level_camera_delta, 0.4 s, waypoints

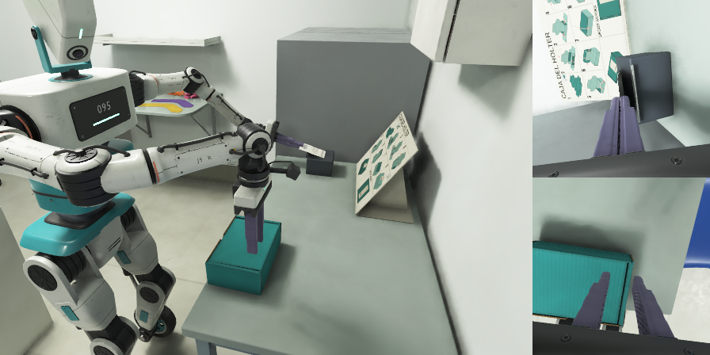R -26 498 609, 0 100 0, -27 0 -96, 34. L 149 543 1322, 94 25 -24, -24 97 6, 0. Base. Camera 650, 0 47 88, 100 0 0

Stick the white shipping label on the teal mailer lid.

R500500500500500500500 L473462437500500500501 B500500500
